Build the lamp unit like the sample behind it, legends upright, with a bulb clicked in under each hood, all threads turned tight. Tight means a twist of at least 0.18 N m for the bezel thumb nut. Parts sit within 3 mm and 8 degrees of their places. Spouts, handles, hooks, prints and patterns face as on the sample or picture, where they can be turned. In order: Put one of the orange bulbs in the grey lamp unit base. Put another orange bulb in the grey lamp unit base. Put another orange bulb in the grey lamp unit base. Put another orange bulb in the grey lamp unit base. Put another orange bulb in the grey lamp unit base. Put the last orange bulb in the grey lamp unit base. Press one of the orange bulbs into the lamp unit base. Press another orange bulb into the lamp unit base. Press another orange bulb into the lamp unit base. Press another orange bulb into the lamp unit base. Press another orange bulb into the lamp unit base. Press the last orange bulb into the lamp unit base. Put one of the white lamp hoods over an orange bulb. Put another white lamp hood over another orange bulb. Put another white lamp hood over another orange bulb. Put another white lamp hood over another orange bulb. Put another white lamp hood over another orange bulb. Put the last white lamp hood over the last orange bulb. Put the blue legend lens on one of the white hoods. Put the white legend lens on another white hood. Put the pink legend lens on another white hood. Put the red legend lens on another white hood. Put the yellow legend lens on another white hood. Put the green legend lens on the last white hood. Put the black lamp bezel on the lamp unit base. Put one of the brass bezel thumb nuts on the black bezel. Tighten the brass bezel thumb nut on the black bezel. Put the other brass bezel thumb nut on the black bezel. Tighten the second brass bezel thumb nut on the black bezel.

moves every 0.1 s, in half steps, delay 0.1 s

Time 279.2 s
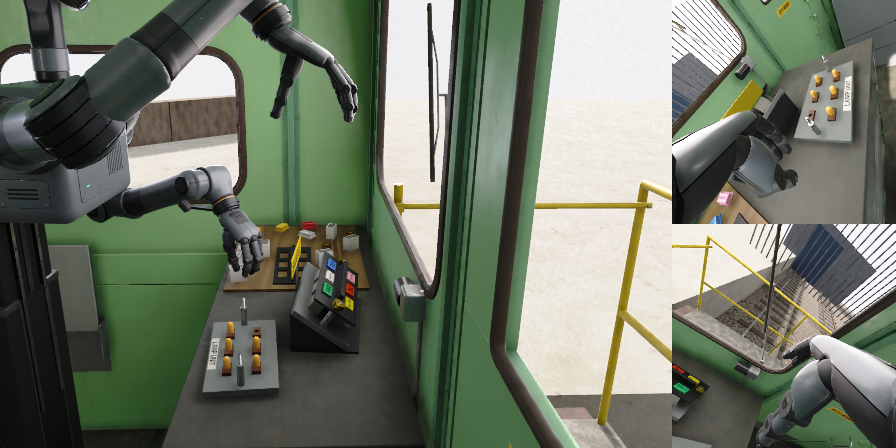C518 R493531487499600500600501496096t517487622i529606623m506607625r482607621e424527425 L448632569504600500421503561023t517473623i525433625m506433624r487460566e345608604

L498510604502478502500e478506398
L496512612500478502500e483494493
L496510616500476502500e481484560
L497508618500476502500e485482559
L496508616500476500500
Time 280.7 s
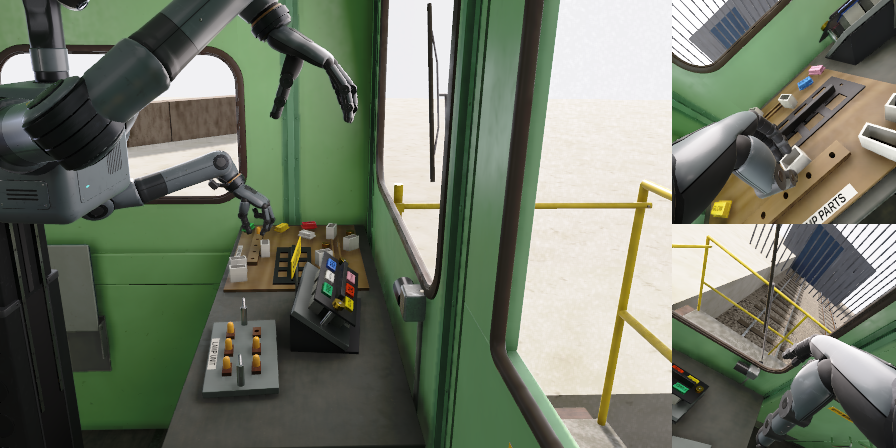C518 R493531487499600500600501496096t517487622i529606623m506607625r482607621e424527424 L442638659500600500400500501023t517473623i525433625m506433624r487460566e345604614

L484508612500478500500
L483508610502478500500
L484506604502480500500
L486504591502486500500
L487504571500492502500
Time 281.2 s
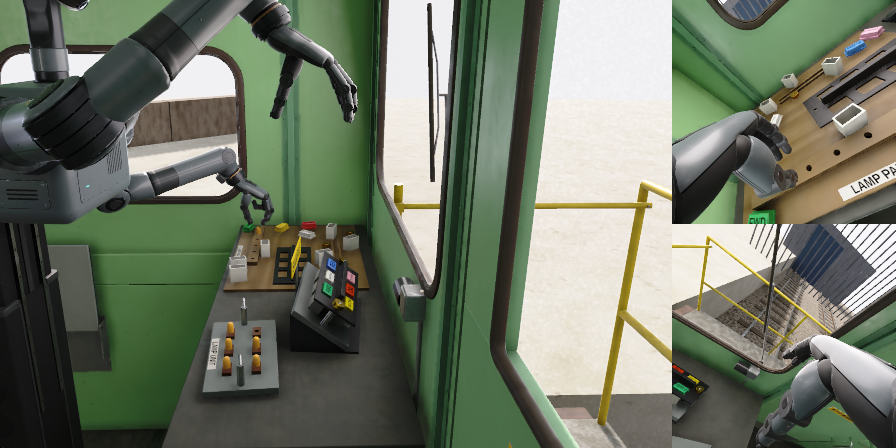C518 R493531487499600500600501496096t517487622i529606623m506607625r482607621e424527424 L438640687501600500401501483023t517473623i525433625m506433624r487460566e351601624

L492504550
L494502527502498500500
hold
hold
hold
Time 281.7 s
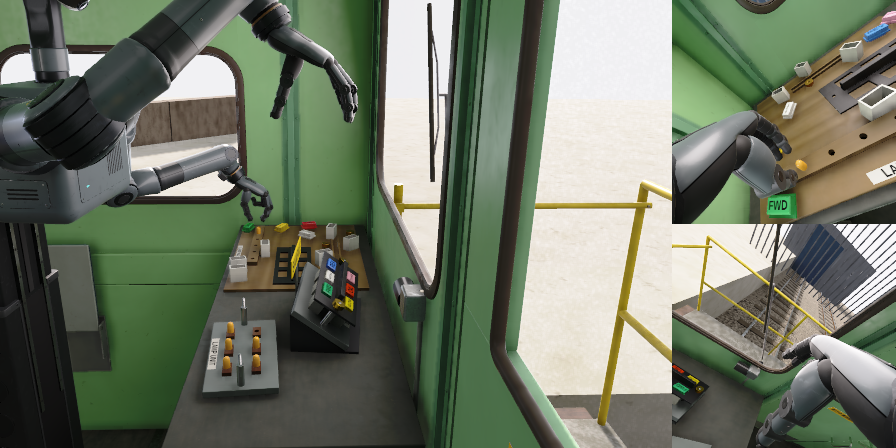C518 R493531487499600500600501496096t517487622i529606623m506607625r482607621e424527424 L437640694500600500402500482023t517473623i525433625m506433624r487460566e353600627

L503506493
L506512489
L507520491
L505524493
L501524496
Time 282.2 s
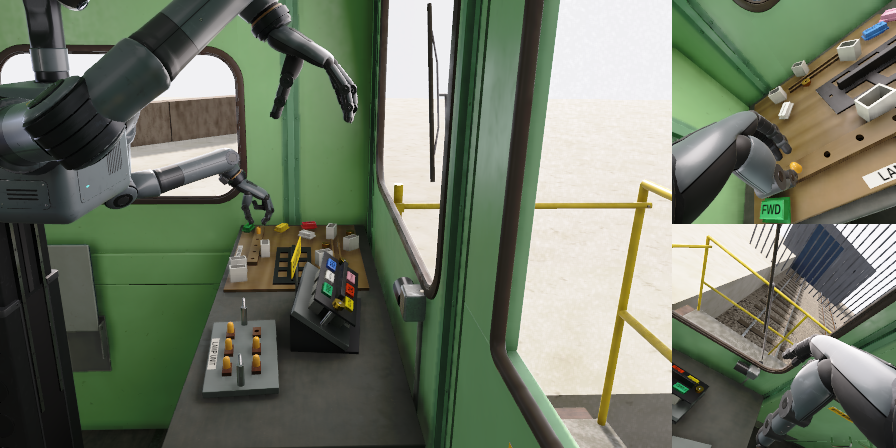C518 R493531487499600500600501496096t517487622i529606623m506607625r482607621e424527424 L438644692500600500402500482023t517473623i525433625m506433624r487460566e353601626

L500522498
L500518500
L500514500
hold
hold
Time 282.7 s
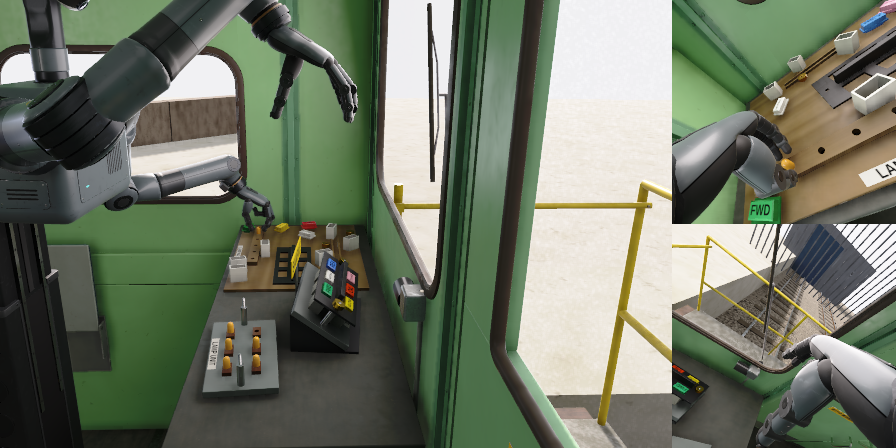C518 R493531487499600500600501496096t517487622i529606623m506607625r482607621e424527424 L438649692500600500402500482023t517473623i525433625m506433624r487460566e354602624

hold
Lt500496500i500505500m500505500
hold
Lm500505500
Lt500497500i500505500m500505500
Lt500497500i500505500m500505500
